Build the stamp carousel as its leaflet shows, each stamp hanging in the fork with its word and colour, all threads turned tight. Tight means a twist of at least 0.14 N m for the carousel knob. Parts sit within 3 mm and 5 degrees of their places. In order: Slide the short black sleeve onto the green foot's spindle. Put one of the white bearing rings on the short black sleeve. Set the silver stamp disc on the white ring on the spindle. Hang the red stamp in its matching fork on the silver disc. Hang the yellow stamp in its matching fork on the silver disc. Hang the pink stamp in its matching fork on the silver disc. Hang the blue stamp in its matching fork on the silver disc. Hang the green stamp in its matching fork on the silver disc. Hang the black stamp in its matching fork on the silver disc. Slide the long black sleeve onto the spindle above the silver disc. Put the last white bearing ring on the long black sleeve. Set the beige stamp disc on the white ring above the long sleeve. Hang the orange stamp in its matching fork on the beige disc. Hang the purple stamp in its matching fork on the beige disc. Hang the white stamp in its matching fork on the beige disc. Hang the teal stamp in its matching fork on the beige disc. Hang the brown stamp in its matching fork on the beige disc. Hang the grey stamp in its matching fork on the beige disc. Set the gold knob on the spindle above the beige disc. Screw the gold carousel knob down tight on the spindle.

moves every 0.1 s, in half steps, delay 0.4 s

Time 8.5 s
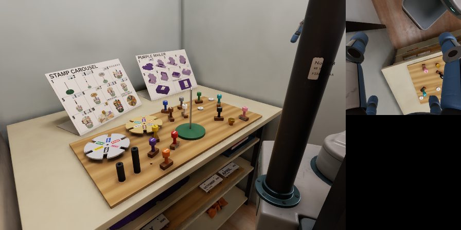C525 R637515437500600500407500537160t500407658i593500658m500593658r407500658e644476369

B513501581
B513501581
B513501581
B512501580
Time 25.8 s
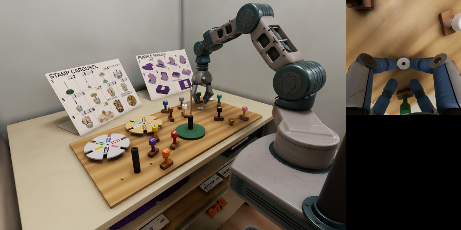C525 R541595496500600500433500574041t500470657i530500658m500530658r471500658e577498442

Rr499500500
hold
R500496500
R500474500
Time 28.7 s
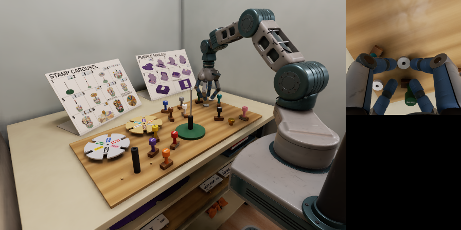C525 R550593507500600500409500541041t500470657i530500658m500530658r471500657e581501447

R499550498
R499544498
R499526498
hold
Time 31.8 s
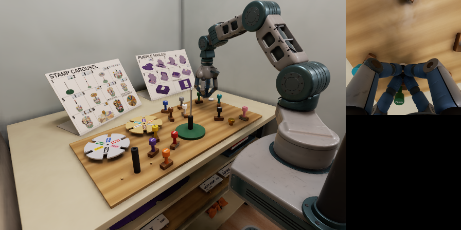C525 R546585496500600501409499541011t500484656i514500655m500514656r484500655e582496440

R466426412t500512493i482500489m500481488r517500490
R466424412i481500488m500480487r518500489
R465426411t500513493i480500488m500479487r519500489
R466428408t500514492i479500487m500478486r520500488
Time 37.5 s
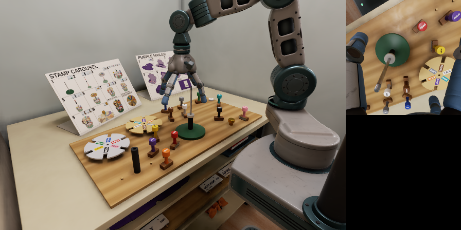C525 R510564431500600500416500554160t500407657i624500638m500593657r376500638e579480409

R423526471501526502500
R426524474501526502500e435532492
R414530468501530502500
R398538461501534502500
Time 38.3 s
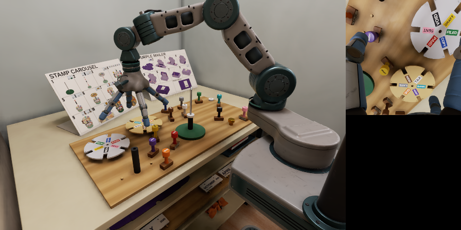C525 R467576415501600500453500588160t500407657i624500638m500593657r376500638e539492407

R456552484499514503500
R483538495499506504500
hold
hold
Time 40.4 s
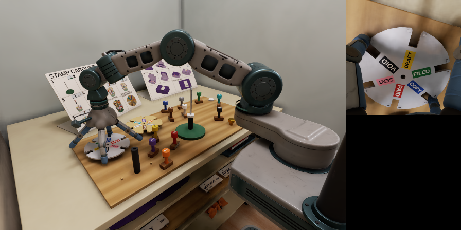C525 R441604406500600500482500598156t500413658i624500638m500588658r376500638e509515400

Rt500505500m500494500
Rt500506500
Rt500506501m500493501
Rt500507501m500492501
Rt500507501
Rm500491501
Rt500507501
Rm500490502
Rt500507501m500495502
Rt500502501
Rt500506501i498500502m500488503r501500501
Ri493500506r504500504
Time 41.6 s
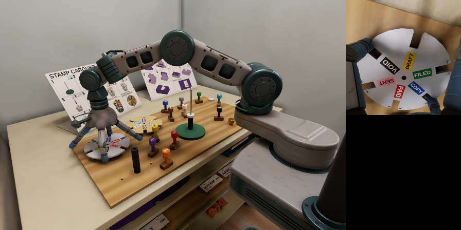C525 R441604406500600500482500598145t500420657i624500638m500585656r376500638e509515400

Rr506500505
Ri494500505r506500505
Ri494500505r505500504
Ri494500504r506500504
R502488499i497500502r505500504
R500468500r505500504
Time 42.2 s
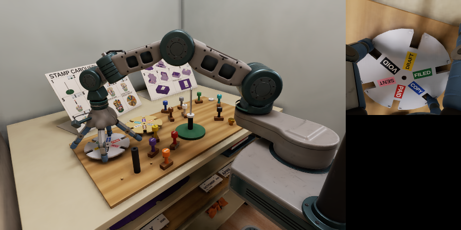C525 R441604406500600500482500598145t500420657i619500643m500584656r379500641e509515400

R512442504i497500502r505500503
R533422509r501500500
R560410519500502500500
R582410527r501500501
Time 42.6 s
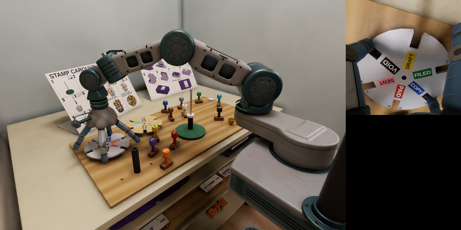C525 R441603406500600500482500598145t500420657i612500647m500584656r386500646e509515400

R595418533499502498500
R602424535499502498500
R603426537499502498500
R605426536r500500499
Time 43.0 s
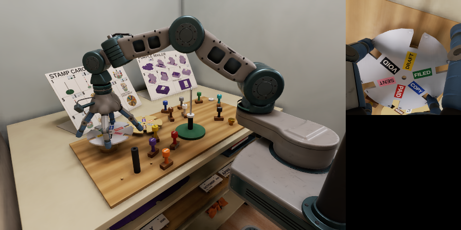C525 R447588408499600500482500598145t500420657i610500649m500584656r389500648e518505402

R605428538
R604430539
R606432540
R606434540
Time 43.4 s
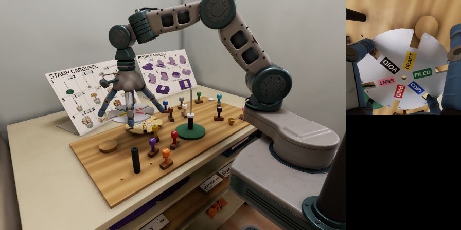C525 R469571415499600500484500599145t500420657i610500649m500584656r391500650e539490406

R609438543499498498500
R612448544501496497500
R604472541
R587506534499498498500
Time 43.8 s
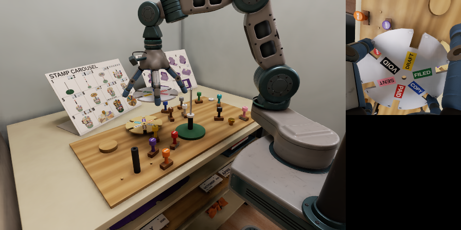C525 R491556423499600500484500599145t500420657i610500649m500584656r391500649e562481408

R558532524
R526540512
R505532502
R500514500
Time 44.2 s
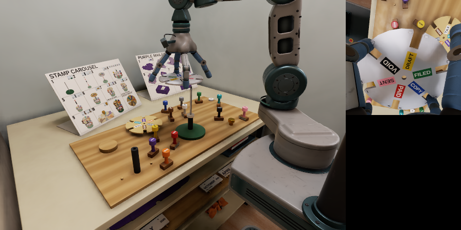C525 R515546431499600501482499598145t500420657i610500649m500584656r391500649e583477406

hold
hold
hold
R500504500
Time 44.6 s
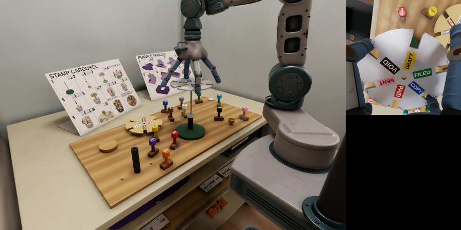C525 R522554435500600500481500598144t500420657i610500649m500584656r391500649e588477406

R500508500
R500510500
R500508500
R500504500
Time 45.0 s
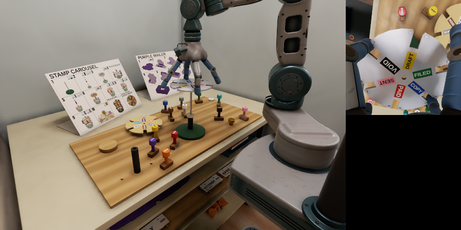C525 R522554435500600500481500598144t500420657i610500649m500584656r391500649e588477406

hold
hold
R500512500e500506506
R500530500
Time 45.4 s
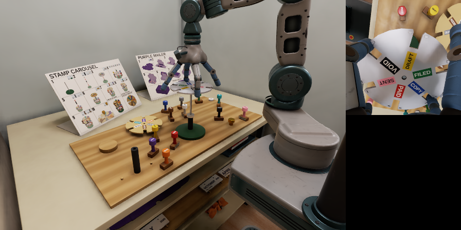C525 R522556435500600500481500598144t500420657i610500649m500584656r391500649e587477407

R503552501
R500568500
R500574500
R502570499
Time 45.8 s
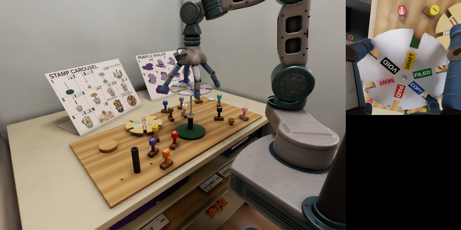C525 R522558435500600500481500598144t500420657i610500649m500584656r391500649e587477407

R500552500
R500530500
R502512499
hold
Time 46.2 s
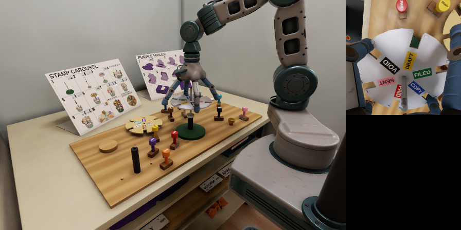C525 R522574435500600500481500598144t500420657i610500649m500584657r391500649e584479409

hold
R500498500r500500501
Rt500501502i503500498m500494503r497500498
Rt500496502i510500493m500503502r492500494
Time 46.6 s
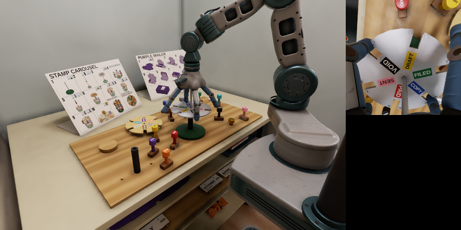C525 R522580435500600500481500598144t500420657i610500649m500584657r391500649e581480410

Rt500489501i513500490m500509501r488500491
Ri511500491m500510500r489500491
R500496500t500491499m500508499
R499482503t500496499m500502499
R498462505r498500499
R499454503m500499500
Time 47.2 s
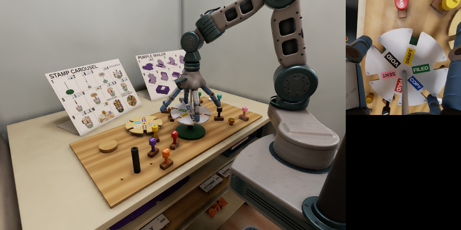C525 R522580435500600500481500598159t500412658i620500642m500590658r381500642e581480410

R500458500t500501500
R500474500
hold
hold
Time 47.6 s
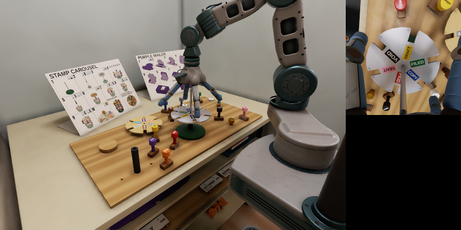C525 R522575435500600500481500598160t500406657i624500638m500594657r376500638e582479410

hold
Ri499500501r502500501
Ri492500507r509500507
Ri481500514r519500514
Ri474500516r525500516
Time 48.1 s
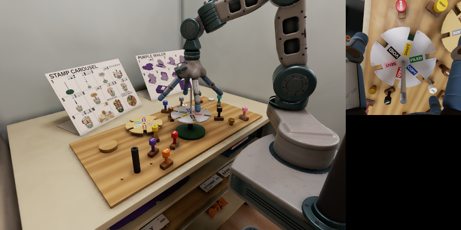C525 R522570435500600500481500598160t500407657i624500638m500593657r376500638e584479409

Ri477500513r522500513
hold
Ri494500503
hold
Ri499500500
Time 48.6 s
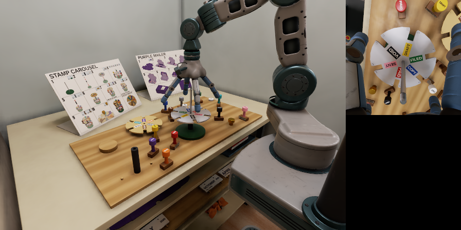C525 R522570435500600500481500598160t500407657i607500651m500593657r393500651e584479409

R500498500t500512500i488500500m500488500r513500500
R500494500i488500500
R500488500t500511499i490500499m500489499r510500499
R499484498t500511499i490500499m500489499r510500499
R497484497t500512500i489500500m500488500r511500500
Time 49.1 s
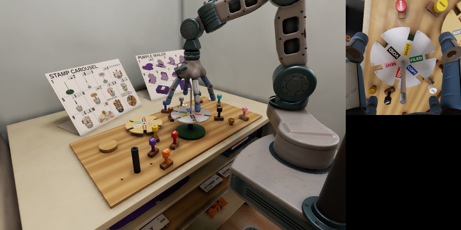C525 R522570435500600500481500598160t500407657i594500658m500593657r406500658e584479409

R495484493t500513500i488500500m500487500r512500500
R494484489t500513500i488500500m500487500r512500500
R492484484t500512500i489500500m500488500r511500500
R485486478t500512500i488500500m500488500r512500500
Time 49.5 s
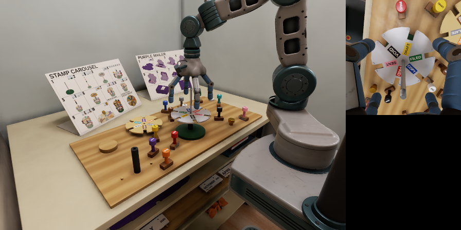C525 R522567435500600500481500598137t500423657i580500658m500579657r420500658e585478408

R483490472500498500500t500512500i488500500m500488500r512500500
R483496470t500512500i488500500m500488500r512500500
R483500470t500512500i488500500m500488500r512500500
R481506471t500512500i488500500m500488500r512500500
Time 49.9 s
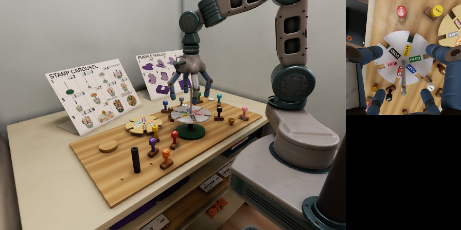C525 R521564433500600500481500598104t500440657i565500658m500563657r435500658e585478408

R480510469t500512500i488500500m500488500r512500500
R480512469t500512500i487500500m500488500r513500500
R483514470500498500500t500505500i487500500m500488500r513500500
R483516470t500505500i488500500m500494500r511500500
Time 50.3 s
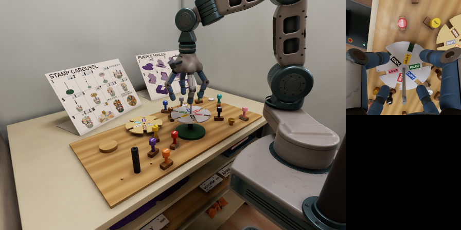C525 R517563428500600500481500598079t500453657i553500658m500551657r447500658e583478406

R483518470i494500500m500495500r506500500
R483518472i497500499m500497499r503500499
R483520472t500506498i492500497m500491497r508500497
R484522474t500501500i499500500m500498500r502500500
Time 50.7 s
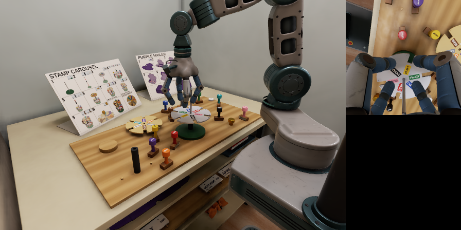C525 R513565420500600500480500598047t500469657i536500658m500535658r464500658e580478406

R485524476t500499501
R486524480t500497501
R489524481
R492524484r499500500
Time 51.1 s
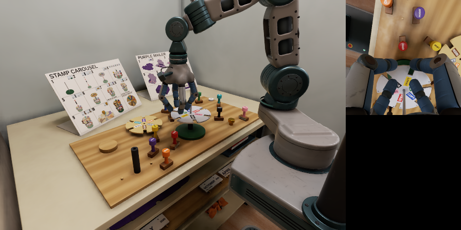C525 R509569414500600500480500598036t500473657i528500657m500529657r472500657e576478405

R495522491500498500500
R499520496
R499516498
R500512500
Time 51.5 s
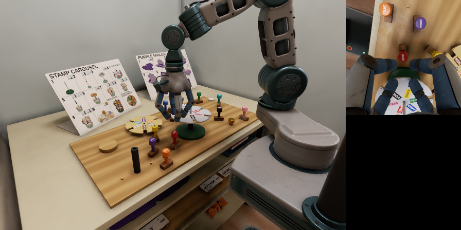C525 R506575409500600500480500598037t500472658i528500658m500528657r472500658e571479404

R500510500
hold
R500502500
hold
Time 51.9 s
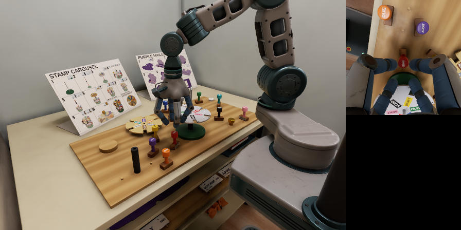C525 R505579408500600500479500598038t500471658i528500658m500528657r471500657e568480404

hold
hold
R500522500e494512502
R500546500
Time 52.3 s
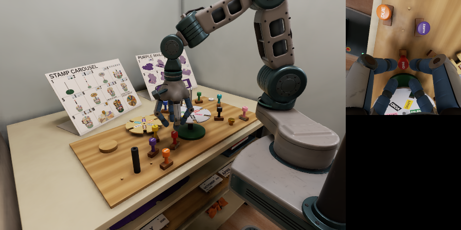C525 R505581408500600500479500598038t500471658i528500658m500528657r471500657e568480404

R503554501
R500546500
R500526500
hold
R500500500
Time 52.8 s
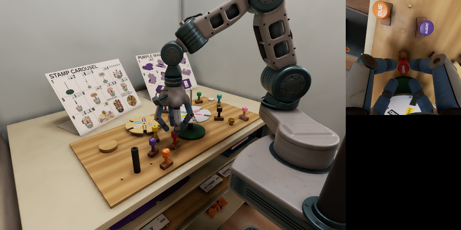C525 R505587408500600500479500598038t500471658i528500658m500528657r471500657e566482404

hold
Rt500505500i495500500m500496500r505500500
hold
Rt500505500i495500500m500496500r505500500
Rt500505500i495500500m500496500r505500500
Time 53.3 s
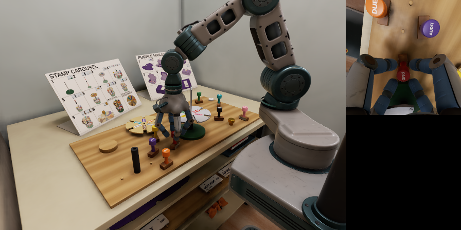C525 R505592408500600500479500598038t500471658i528500658m500528657r471500657e563484404

Rt500505500i495500500m500496500r505500500
Rt500505500i495500500m500496500r505500500
Rt500501500i499500500m500495500r501500500
Rt500504498i493500497m500494498r507500497
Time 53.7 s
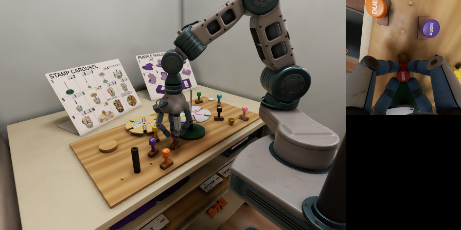C525 R505592408500600500479500598028t500477658i523500658m500524657r476500657e563484404

R500496500500498500500t500509495i486500493m500488494r514500493
R502476499t500513493i481500490m500482490r519500490
R508450497500496500500
R526424489500486500500m500483491
R544406482500472500500t500511495
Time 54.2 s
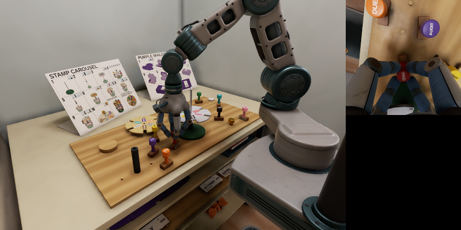C525 R505592408500600500479500598022t500480658i521500658m500521658r479500658e563484404

R566404493500462500500
R578414514499456498500
R583436542499454498500
R586458566499454498500
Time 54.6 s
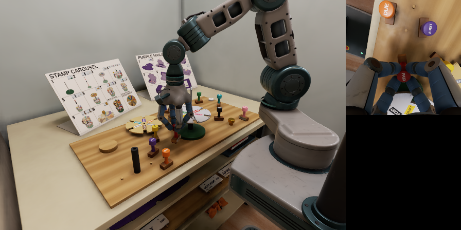C525 R507582407500600500474500597020t500481657i520500657m500520657r480500657e570481404

R584478584499456498500
R577492595501458497500
R569506602501458497500
R562518605501456497500
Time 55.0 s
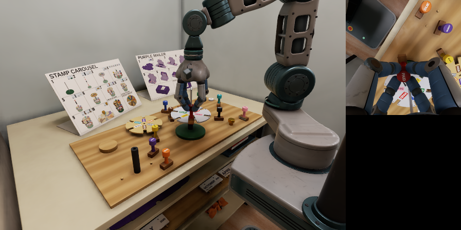C525 R523564409499600500446499584020t500481657i520500657m500520657r480500657e592477403

R548532608501452497500
R531548603501450497500
R508564585502452499500
R485572559503456501500
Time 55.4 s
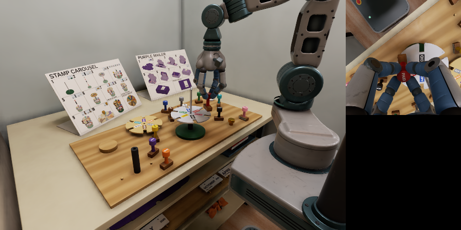C525 R540561429499600500422499562020t500481657i520500657m500520657r480500657e604476401

R473558525502470499500
R470538498502486499500
R479518490503494501500
R492506496
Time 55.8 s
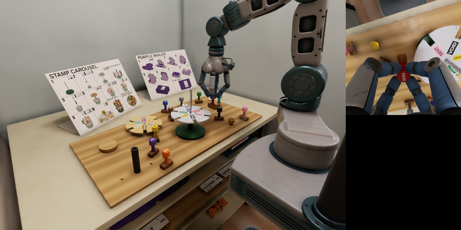C525 R547571450500600499405500530020t500481657i520500657m500520657r480500657e598478408

hold
R500500500
R499500498500502500500
R497500492498508501500
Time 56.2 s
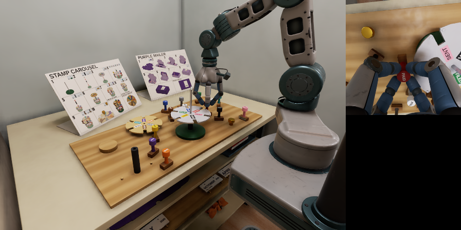C525 R542580452500600499401500516020t500481657i520500657m500520657r480500657e591479413

R491500488498512501500
R486500484499510503500
R478500480
R475500479500498500500
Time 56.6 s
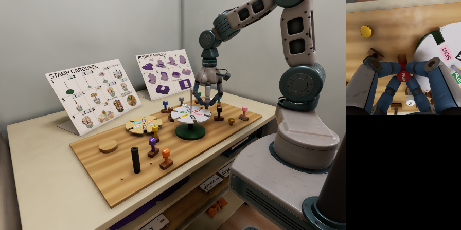C525 R541580452500600500401500516020t500481657i520500657m500520657r480500657e591479412

R474502482500496500500
R481504488
R489506493500498500500
R497506497
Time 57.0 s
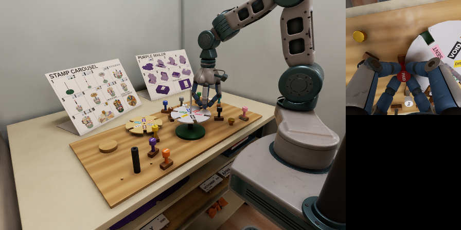C525 R538580448498600499403499523020t500481657i520500657m500520657r480500657e590479412

hold
hold
hold
Rt500505498i491500496m500491496r509500496
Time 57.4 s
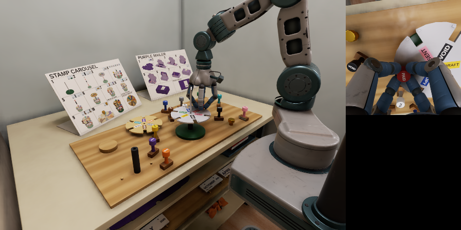C525 R534581446499600499402499521020t500481657i520500657m500520657r480500657e588479412

Rt500499500i499500500m500499500r499500500
Rt500498500i502500500m500502500r498500500
Rt500496500i504500500m500504500r496500500
Rt500492500i508500500m500508500r493500500
R500496500t500491500i507500500m500507500r493500500
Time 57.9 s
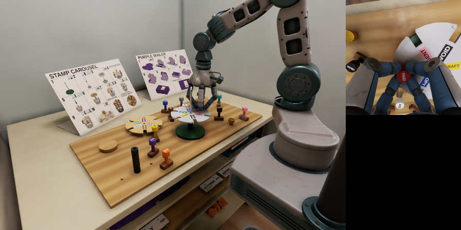C525 R534581445499600499402499521021t500481657i520500657m500521657r480500657e587479412

R500476500t500495500m500504500r496500500
R496450501500498500500t500499500i501500500m500501500
R490430512500484500500
R479420525500470500500
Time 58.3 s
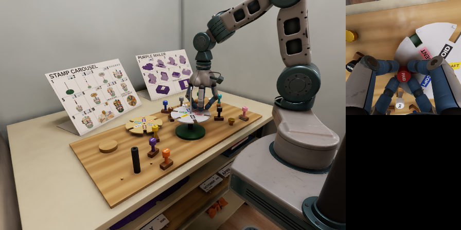C525 R534581445499600499402499521030t500476657i524500658m500525658r476500657e587479412

R464428530500462500500
R453444528499458498500
R440464518501458497500e453514523
R430482506502458499500
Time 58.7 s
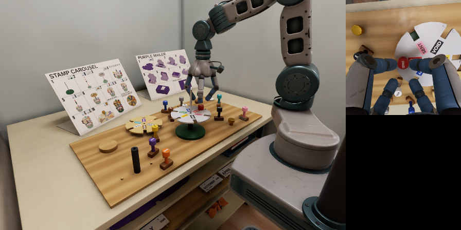C525 R533571446499600499401499516039t500471657i528500658m500529658r472500657e590478410

R425496483502458499500
R420508461500456500500
R417522437500452500500
R419530423501452502500
